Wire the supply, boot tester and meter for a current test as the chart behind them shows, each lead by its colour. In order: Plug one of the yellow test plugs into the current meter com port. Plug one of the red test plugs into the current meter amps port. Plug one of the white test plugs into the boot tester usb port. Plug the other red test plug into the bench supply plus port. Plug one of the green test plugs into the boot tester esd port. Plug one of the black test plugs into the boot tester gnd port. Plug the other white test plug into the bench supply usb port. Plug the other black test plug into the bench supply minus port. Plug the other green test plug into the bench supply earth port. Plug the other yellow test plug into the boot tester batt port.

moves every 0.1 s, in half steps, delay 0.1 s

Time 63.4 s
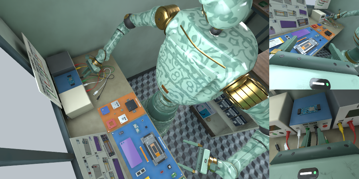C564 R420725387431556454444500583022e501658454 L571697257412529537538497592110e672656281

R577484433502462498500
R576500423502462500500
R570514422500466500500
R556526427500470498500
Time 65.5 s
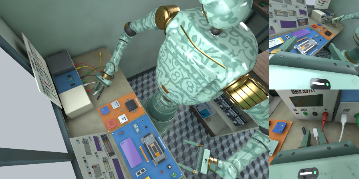C564 R443738359448557437423500564025e503666445 L572697257412529537538497592110e672656281

hold
hold
hold
R500504500500500500475
hold
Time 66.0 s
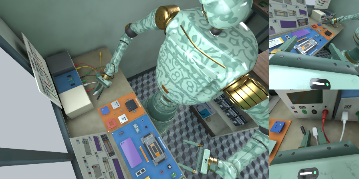C564 R443739359447557437423500564025e504668444 L572697257412529537538497592110e672656281

hold
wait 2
R500504500502500500500
hold
hold
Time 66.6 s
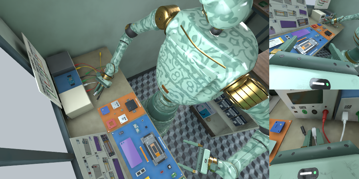C564 R443739359447557437423500564015e504668444 L572697257412529537538497592110e672656281

R501486492500506500500
R502466480500514500500
R504446459500522500500e503510488
R508442447500528500500
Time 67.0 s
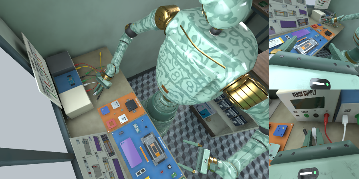C564 R443735356443557441428500569015e504668444 L571697257412529537538497592110e672656281

R516458444500530500500
R520480445500528500500
R519502452500524502500
R514516458500518502500
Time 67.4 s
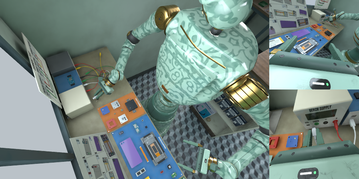C564 R446728344433557453443500582015e507675436 L571697257412529537538497592110e672656281

R507518469500512500500
R502514480500508500500
R499508490
R498502496
